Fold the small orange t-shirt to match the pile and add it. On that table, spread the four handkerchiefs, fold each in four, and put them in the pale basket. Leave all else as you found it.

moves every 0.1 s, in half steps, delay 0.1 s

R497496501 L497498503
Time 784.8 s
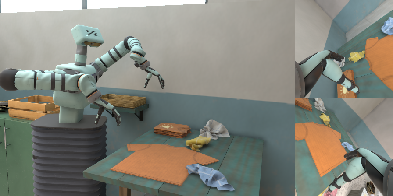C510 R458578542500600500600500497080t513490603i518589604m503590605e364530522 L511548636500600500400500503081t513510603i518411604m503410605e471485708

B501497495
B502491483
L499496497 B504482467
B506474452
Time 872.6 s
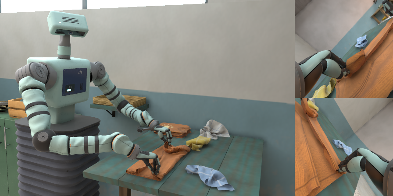C510 R511624521534594503593466510000t511535605i518539605m503542607e402587505 L533617594540588472428548550000t513466603i518457606m504470601e463586683

L524490488501496503500
L525494486500496500500
L522500487500494500500
L511504494499496497500
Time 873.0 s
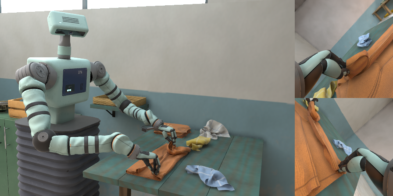C510 R511624521534594503593466510000t511535605i518539605m503542607e402587505 L538616591539588474426547547000t513466603i518457606m504470601e467585678

L500508500498498495500
L490514505496498494500
L483518511497498492500
L481518510496500494500
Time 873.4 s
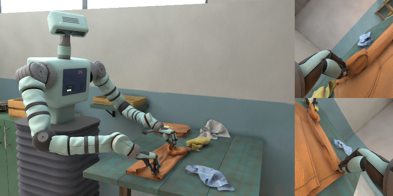C510 R511624521534594503593466510000t511535605i518539605m503542607e402587505 L537620592544586473427551545000t513466603i518457606m504470601e462589677

L482514508497500497500
L489508506499500497500
hold
hold
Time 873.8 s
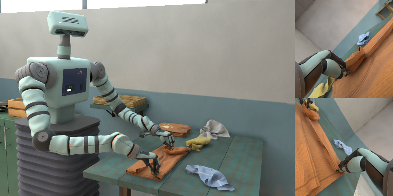C510 R511624521534594503593466510000t511535605i518539605m503542607e402587505 L535623593545585472428553545000t513466603i518457606m504470601e458591678

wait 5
Rt507539476i495477485m502484490 Lt505468481i496526485m500503498
Rt504522489i498491494m501496495 Lt503482491i498512494m499492502
Rt502497498i499511501m500511499 Lt501504499i499492500m498479504
Rt502483499i500519501m500521500 Lt500516501i499483500m499474505
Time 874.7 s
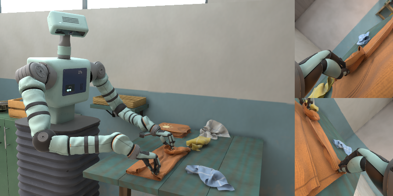C510 R511624521534594503593466510000t510535605i518543605m503545606e402587505 L535623593545585472428553545000t513465602i518454606m504463602e458591678

Rt503480499i500521500m501518499 Lt500520502i499481499m499480504
Ri500514500m501510499 Li500487499m501486501
Rt500494500i500505500m500502499 Lt500506500i500496499
Lt500501500i500501500
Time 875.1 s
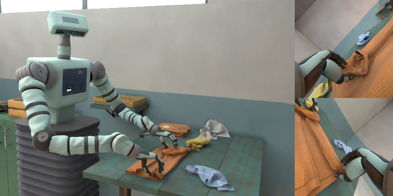C510 R511624521534594503593466510032t513517604i518562605m504562605e402587505 L535623593545585472428553545032t513483604i518437605m504440606e459591678

Ri500499500 Lt500499500m500499500
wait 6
L498496499502500501500
R497498501501500503500 L497496501503500503500
R497498501500500504500 L497496501502500505500
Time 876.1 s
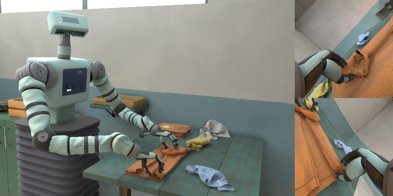C510 R511624521534594503593466510031t513517604i518561605m503562605e402587505 L535622592545585472428552545031t513482604i517439605m504439605e459591678

R496496500500500506500 L496498500503500508500
R493496502498502510500 L495498502508498514500e528480505
R487498501499506514500 L490498503512498520500
R480498501499508519500 L481500505514498525500
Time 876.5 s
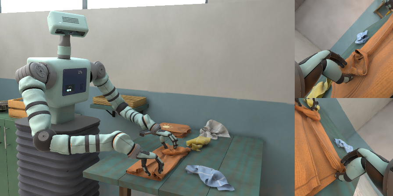C510 R510624521527596502596472509031t513517604i518561605m503561605e403586505 L534623593537590477423544546031t513482604i517439605m504439605e464587679

R475498503498510521500 L474500507516496525500
R471496502499512519500 L468498511516494525500
R471490502500512517500 L463494513514494525500
R471480502500516517500 L462492515513494522500
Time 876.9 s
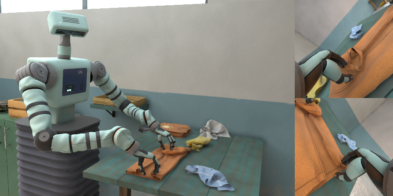C510 R504624521513599500599487501031t513517604i518561605m503561605e403587506 L528623595520597488415523547031t513482604i517439605m504439605e467585679

R476472501499518514500 L467488513512490520500
R488466504500518511500 L479478505506484511500
R498460506502518507500 L490466494502480505500
R501452509500518504500 L492450488501480503500
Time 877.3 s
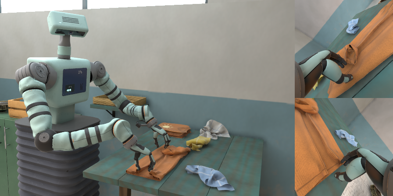C510 R500618522504600500599496488031t513517604i518561605m503561605e405588508 L521620597509599496409510540031t513482604i517439605m504439605e466587676

R502450511500516504500 L491440486502482501500
R503456514500512504500 L492446486500486500500
R503468510499508504500 L493460491500490500500e510500474
R502484505 L495478496
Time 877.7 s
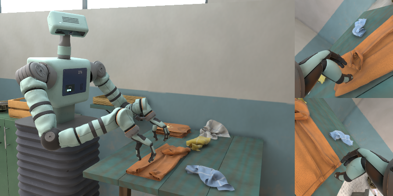C510 R501609524501600500597499477031t513517604i518561605m503561605e410587512 L520609595509600497405509529031t513482604i517439605m504439605e467588669

R499494502
hold
hold
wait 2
R494498500500494500500t500497500i500503500m500503500 L502498494499494502500t500506500i500494500m500494500
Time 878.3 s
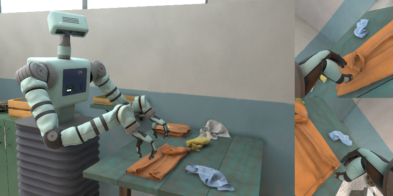C510 R501608525500600499597500476031t513517604i518561605m503561605e410587512 L520608594509600497404509528031t513482604i517439605m504439605e467588669

R489498500500486500500 L508498486499490502500t500507500m500493500
R486498499500478500500 L512496479501484503500i500495500
R484496498501472498500 L516498476501478503500
R481496499503470499500 L516498474499478502500t500501500
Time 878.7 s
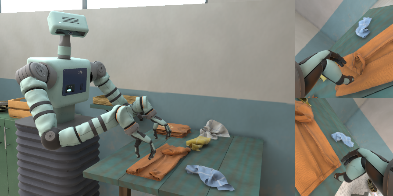C510 R499608524500600499599500489037t513515604i518564605m503564605e407586508 L522608591507600498402507518044t513489604i517433605m504432606e468589660

R480498501502470501500 L516498476499478502500
R481498504500470500500 L514500480501476503500
R483498504500470500500 L514500480501476503500
R484500502499470502500 L514500482499478502500
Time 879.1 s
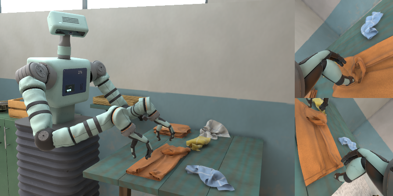C510 R495608525501600500599499512037t513515604i518564605m503564605e403585503 L526609586505600499400505500045t513489604i518433605m504432606e468589648

R484500502500470500500 L513500484499478502500
R483498504502470501500 L512500485499478504500e507488460
R484498507502468501500 L510502487500478504500e513482466
R484500507500468500500 L510502487501476503500e516480470
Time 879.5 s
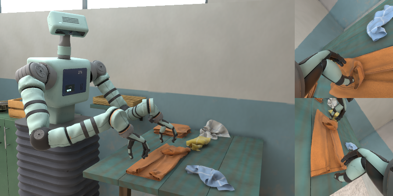C510 R492609525500600500594500535037t513515604i518564605m503564605e402583499 L529610582502600499402501482045t513489604i518433605m504432606e470586639

R484500507500470500500 L509502488499478502500e512482470
R486500508500470500500 L508504490499482502500
R486500509500470500500 L507508492500486500500
R485504511499470502500 L505514491500488500500
